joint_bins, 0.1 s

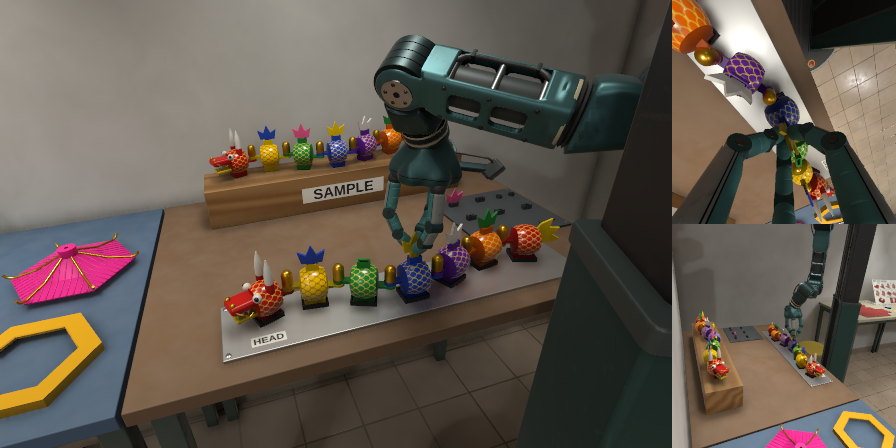R joints -73 -9 111 -31 -108 -83, 182 218 883, -13 9 -99, -83 53 16, 2, tips 0 -7 153, 11 6 153, -7 4 152. Torso joints 812. Base. Camera -329 230 1187, 86 18 -47, 18 -98 -5

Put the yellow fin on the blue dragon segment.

128 129 125 128 130 129 0 128 128 128 128 128 128 128 128 128 128 128 128 128
